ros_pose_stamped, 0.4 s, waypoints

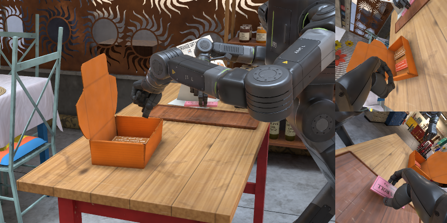R 220 -403 79, 0 2 -100, 26 96 2, 45, tips 15 15 124, 23 75 125, 7 75 125, -10 42 56, -22 42 51. L 485 75 174, 35 -7 -94, -5 99 -9, 0, tips 16 -41 106, 20 -50 107, 6 -45 63, -10 -43 56, -22 -42 51. Base. Camera 550 1334 574, -10 -95 -29, -99 11 0
right_pose: {position: {x: 0.2197, y: -0.4034, z: 0.0792}, orientation: {x: -0.133, y: -0.991, z: -0.009, w: 0.000}}
right_gripper: {position: 0.0446}
right_thumb: {thumb_x: 0.0150, thumb_y: 0.0152, thumb_z: 0.1244}
right_index: {index_x: 0.0235, index_y: 0.0748, index_z: 0.1252}
right_middle: {middle_x: 0.0067, middle_y: 0.0749, middle_z: 0.1254}
right_ring: {ring_x: -0.0097, ring_y: 0.0422, ring_z: 0.0562}
right_little: {little_x: -0.0220, little_y: 0.0421, little_z: 0.0510}
left_pose: {position: {x: 0.4854, y: 0.0752, z: 0.1742}, orientation: {x: -0.033, y: 0.983, z: -0.039, w: 0.175}}
left_gripper: {position: 0.0000}
left_thumb: {thumb_x: 0.0164, thumb_y: -0.0410, thumb_z: 0.1057}
left_index: {index_x: 0.0195, index_y: -0.0501, index_z: 0.1071}
left_middle: {middle_x: 0.0062, middle_y: -0.0448, middle_z: 0.0629}
left_ring: {ring_x: -0.0100, ring_y: -0.0433, ring_z: 0.0560}
left_little: {little_x: -0.0218, little_y: -0.0420, little_z: 0.0508}
base: {forward: 0.0000, left: 0.0000, turn_left: 0.000}

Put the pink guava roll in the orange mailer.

right_pose: {position: {x: 0.2341, y: -0.3909, z: 0.1006}, orientation: {x: -0.133, y: -0.991, z: -0.010, w: 0.001}}
right_gripper: {position: 0.0302}
right_thumb: {thumb_x: 0.0161, thumb_y: 0.0353, thumb_z: 0.1209}
right_index: {index_x: 0.0224, index_y: 0.0641, index_z: 0.1234}
right_middle: {middle_x: 0.0063, middle_y: 0.0632, middle_z: 0.1223}
right_ring: {ring_x: -0.0103, ring_y: 0.0428, ring_z: 0.0557}
right_little: {little_x: -0.0214, little_y: 0.0413, little_z: 0.0515}
left_pose: {position: {x: 0.4855, y: 0.0752, z: 0.1741}, orientation: {x: -0.033, y: 0.983, z: -0.040, w: 0.175}}
left_thumb: {thumb_x: 0.0204, thumb_y: -0.0581, thumb_z: 0.0943}
left_index: {index_x: 0.0230, index_y: -0.0349, index_z: 0.0952}
left_middle: {middle_x: 0.0062, middle_y: -0.0443, middle_z: 0.0633}
left_ring: {ring_x: -0.0103, ring_y: -0.0428, ring_z: 0.0556}
left_little: {little_x: -0.0214, little_y: -0.0419, little_z: 0.0509}
base: {forward: 0.0000, left: -0.0001, turn_left: 0.000}
